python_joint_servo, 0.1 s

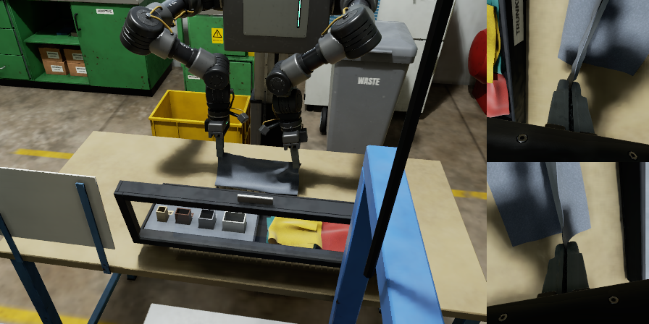R joints 91 17 -123 120 -60 -26 100, 430 -144 103, 19 3 -98, 98 -3 19, 2. L joints 94 -1 -128 106 -66 -13 104, 458 106 104, 19 20 -96, -98 5 -18, 2. Torso joints 891. Base. Camera 1513 84 884, -80 -11 -60, -14 99 0
right.servo_j([1.580, 0.299, -2.152, 2.088, -1.048, -0.460, 1.741])
right.gripper.move(0.002)
left.servo_j([1.643, -0.025, -2.234, 1.842, -1.157, -0.228, 1.818])
left.gripper.move(0.002)
torso.move(0.891)
base.move(0.000, 0.000, 0.000)

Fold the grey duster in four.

right.servo_j([1.558, 0.255, -2.201, 2.152, -1.068, -0.603, 1.847])
right.gripper.move(0.000)
left.servo_j([1.620, -0.055, -2.262, 1.912, -1.179, -0.347, 1.920])
left.gripper.move(0.000)
torso.move(0.889)
